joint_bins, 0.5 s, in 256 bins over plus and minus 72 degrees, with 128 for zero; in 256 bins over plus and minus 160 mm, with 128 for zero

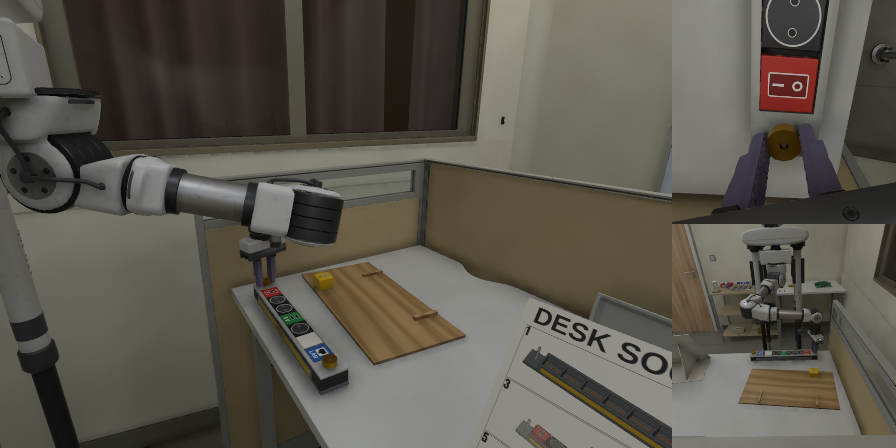R joints 30 78 -103 118 -106 85 164, 591 215 57, 0 0 -100, -96 -28 0, 26. Torso joints 674. Base. Camera 326 -648 480, 46 84 -29, 87 -49 -1

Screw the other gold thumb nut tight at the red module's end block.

128 128 128 128 128 128 128 96 128 128 128 128
